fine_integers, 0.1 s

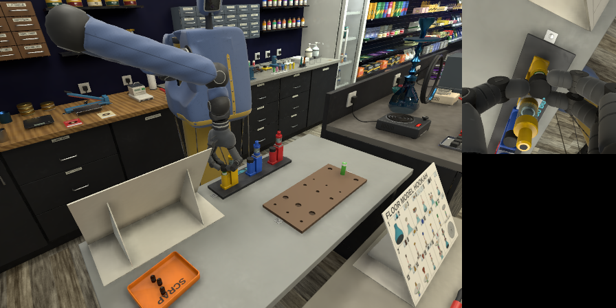R 582 -204 106, -1 1 -100, -85 -53 0, 19, tips 0 -23 157, 15 18 160, -15 20 160. Base. Camera 1379 -538 640, -80 37 -48, 44 89 -5
58199,-20437,10556,-27439,15237,125,1940,0,-2291,15745,1517,1843,15964,-1517,1953,16009,0,0,0

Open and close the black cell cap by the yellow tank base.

58199,-20335,12425,-27450,15235,137,443,0,-1593,15448,1517,1247,15661,-1517,1153,15611,17,-1,-1
